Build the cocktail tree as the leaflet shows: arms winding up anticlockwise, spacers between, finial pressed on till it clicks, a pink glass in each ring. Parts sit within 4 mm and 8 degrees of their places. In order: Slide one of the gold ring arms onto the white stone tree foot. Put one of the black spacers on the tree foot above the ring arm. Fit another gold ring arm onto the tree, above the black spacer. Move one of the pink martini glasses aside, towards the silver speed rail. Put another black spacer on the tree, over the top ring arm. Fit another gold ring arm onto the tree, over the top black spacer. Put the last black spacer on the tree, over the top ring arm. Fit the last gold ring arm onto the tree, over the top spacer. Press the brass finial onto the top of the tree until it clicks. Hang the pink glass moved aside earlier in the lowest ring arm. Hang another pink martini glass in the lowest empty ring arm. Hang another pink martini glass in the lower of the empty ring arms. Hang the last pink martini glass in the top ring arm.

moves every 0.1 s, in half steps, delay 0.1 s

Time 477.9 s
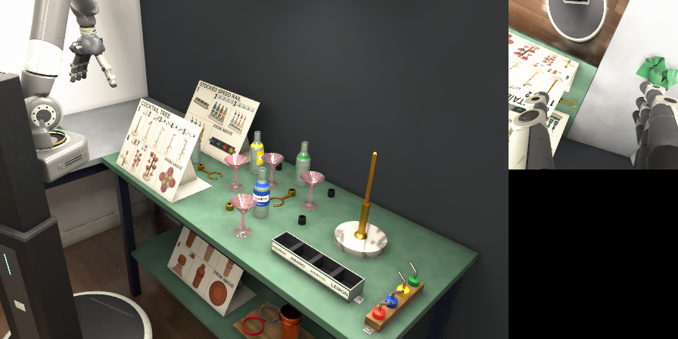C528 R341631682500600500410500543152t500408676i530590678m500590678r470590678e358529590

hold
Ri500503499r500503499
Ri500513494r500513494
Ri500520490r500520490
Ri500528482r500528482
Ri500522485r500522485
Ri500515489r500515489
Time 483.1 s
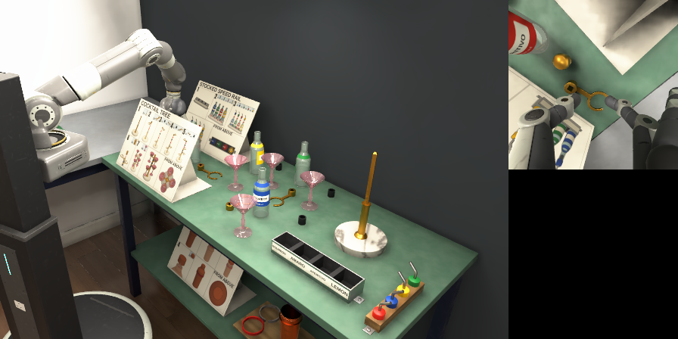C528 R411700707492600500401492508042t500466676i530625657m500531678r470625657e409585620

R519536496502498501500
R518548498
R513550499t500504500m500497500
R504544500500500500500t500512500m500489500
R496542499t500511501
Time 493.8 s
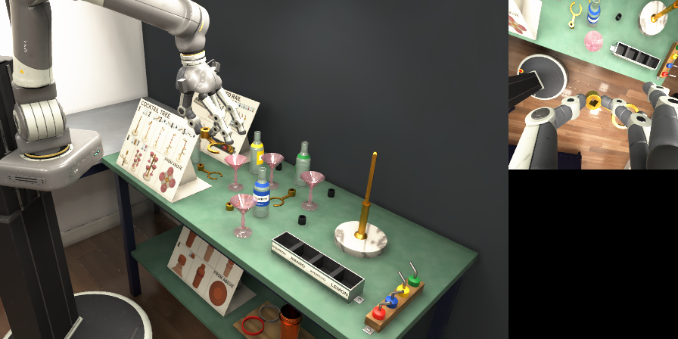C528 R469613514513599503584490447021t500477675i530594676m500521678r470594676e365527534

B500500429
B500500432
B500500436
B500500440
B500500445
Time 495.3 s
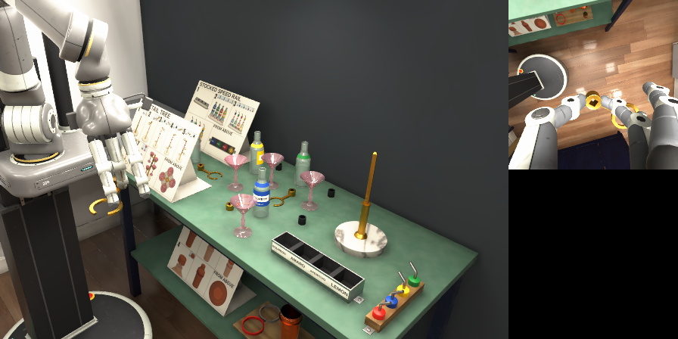C528 R431613449513599496545490411021t500477675i530594676m500521678r470594676e351527518

B504500500
B510500500
B517500500
B524500500
R500500498 B531500500
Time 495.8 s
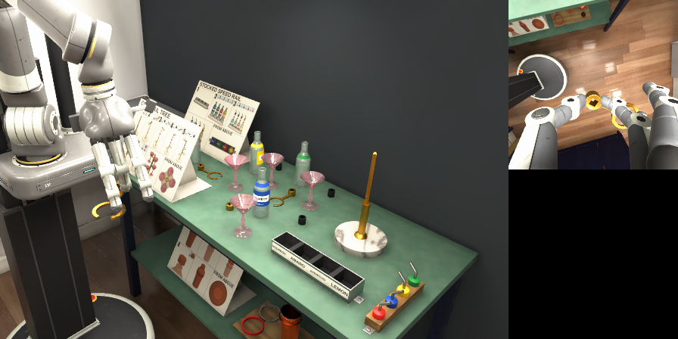C528 R436613444513599495545490411021t500477675i530594676m500521678r470594676e356527513

B537500501
B543500501
B548500500
B553500500
B558500500
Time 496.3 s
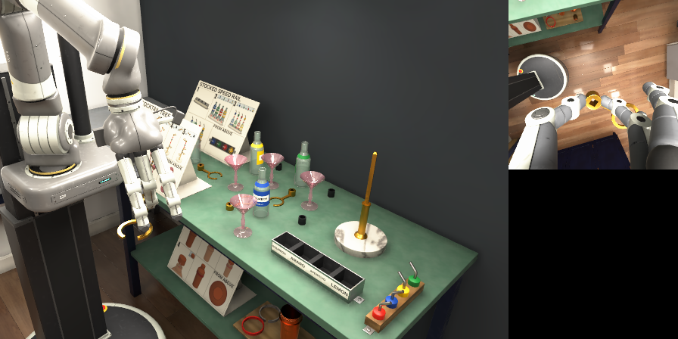C528 R452613429513599495545490411021t500477675i530594676m500521678r470594676e370527501

B562500500
B565500500
B567500501
B568500501
B569500500
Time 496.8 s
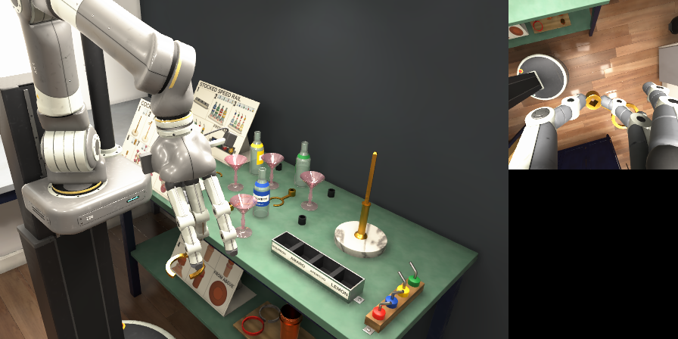C528 R479613405513599496545490411021t500477675i530594676m500521678r470594676e396527477

B570500500
B570500500
B569500500
B567500500
B564500501
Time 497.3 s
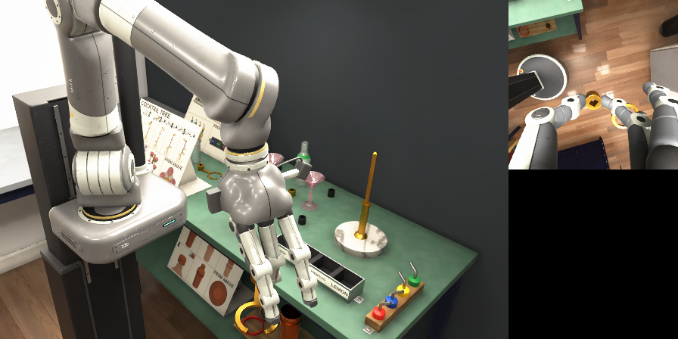C528 R508613379513599496545490411021t500477675i530594676m500521678r470594676e425527450

B561500501
B557500500
B553500500
B548500500
B542500500
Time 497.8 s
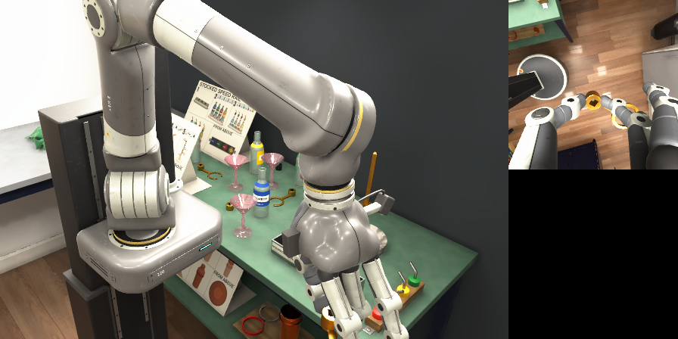C528 R533613355513599496545490411021t500477675i530594676m500521678r470594676e453527424

B536500500
B530500500
B524500500
B517500500
B510500500
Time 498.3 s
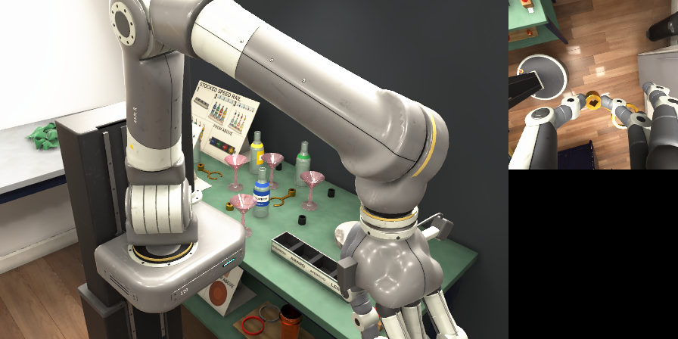C528 R545613345512599496545490411021t500477675i530594676m500521678r470594676e463527415

B503500501
B500500505
B500500511
Rm500455475 B501500518
B502500525
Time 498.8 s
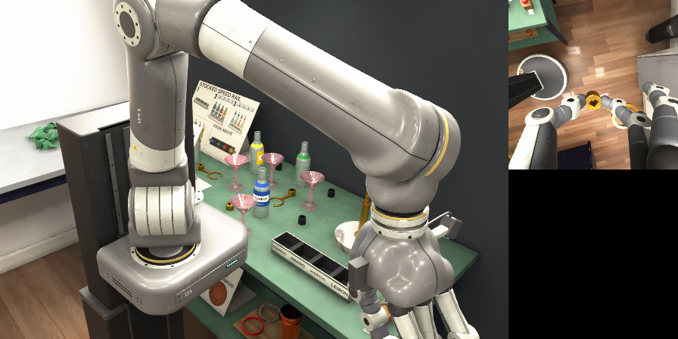C528 R548613346513599496547490412021t500477675i530594676m500521678r470594676e466527413

R502498502 B503500532
B503500538
B504500544
B504500550
B504500555
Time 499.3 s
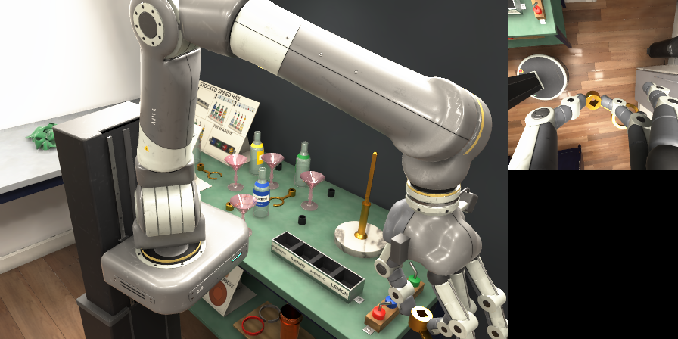C528 R565613363513599498561490421021t500477675i530594676m500521678r470594676e473527416

B505500560
R499498502 B505500564
B505501569
R499500502 B506501572
R499500502500498500500 B507501575
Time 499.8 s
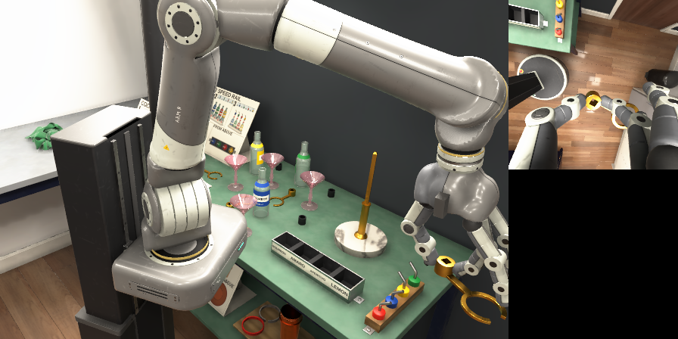C528 R582613391513599501577490437021t500477675i530594676m500521678r470594676e480527421

B506501577
R500498500 B506501579
B506501581
B507501582
B507501581
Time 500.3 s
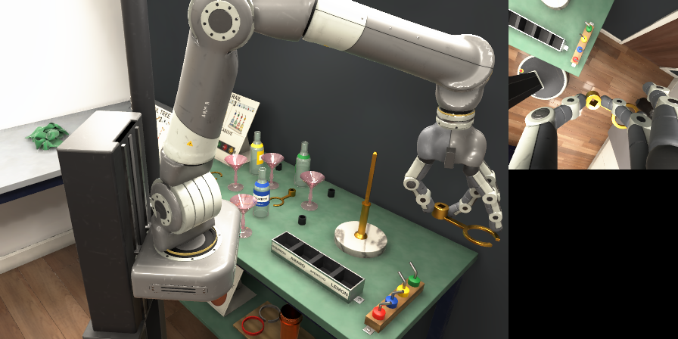C528 R595613434512599505593491464021t500477675i530594676m500521678r470594676e489527430

B506501580
B506501580
B506501579
B506501577
B506501574
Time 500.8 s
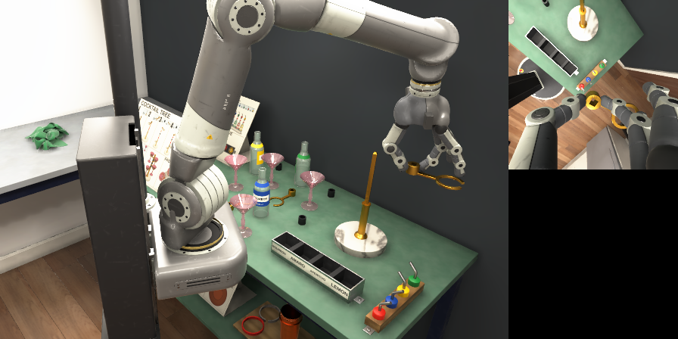C528 R594613483510599509600491498021t500477675i530594676m500521678r470594676e495527445

B506501571
B505501567
B505501563
B504501558
B504501553
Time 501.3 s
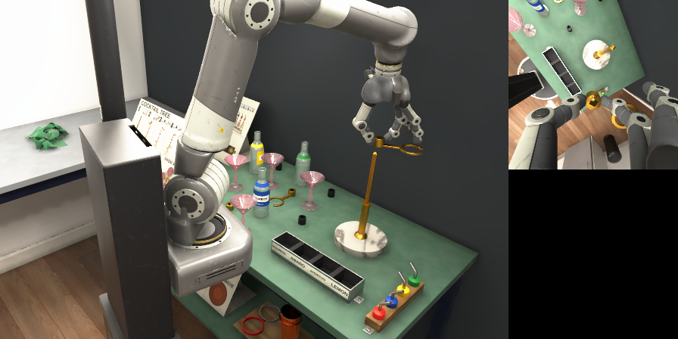C528 R582613518507599511597491523021t500477675i530594676m500521678r470594676e496527456

B503501548
B503501542
B503501536
R502500498 B502501529
B501501523
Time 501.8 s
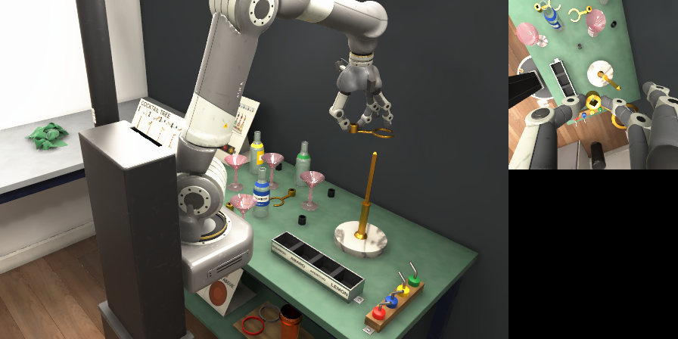C528 R571613536505599512592490537021t500477675i530594676m500521678r470594676e495527461

R500498498500502500500 B501501517
R500498498 B501501510
hold
hold
R500498498
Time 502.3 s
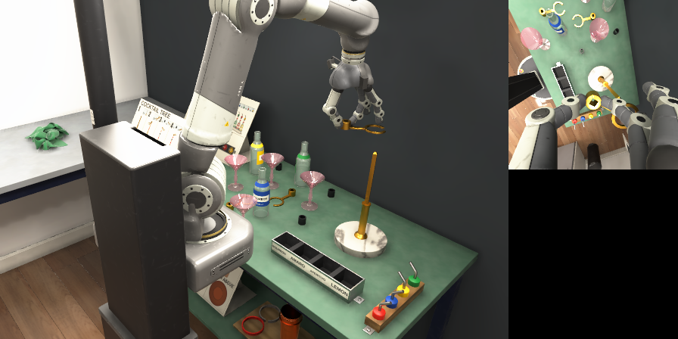C528 R568613540505599512591491540021t500477675i530594676m500521678r470594676e495527464

hold
hold
R506502500500514500500 B500500500
R512504500500530500500
R516506500500544500500
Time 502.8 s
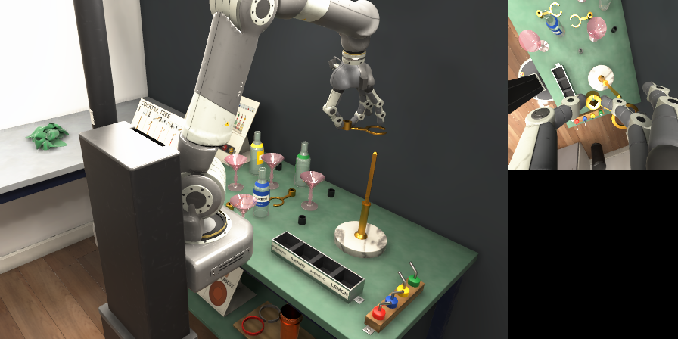C528 R569613540506599511595491530021t500477675i530594676m500521678r470594676e496527464

R518506500500554500500
R522506500500558500500
R524508502500560500500
R524510502500562500500
R522508502500562498500
